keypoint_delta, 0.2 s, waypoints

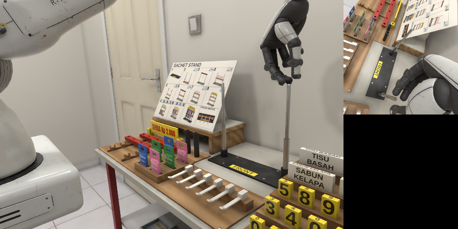R 317 67 680, 15 91 -39, -30 42 86, 19, tips 22 46 177, 34 87 178, 9 87 178, -14 57 94, -30 55 84. Base. Camera 376, -1 22 97, 100 7 0

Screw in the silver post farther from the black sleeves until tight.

R485504490536502526520498507t500500500i500501500r500500500l501500500 B500500500
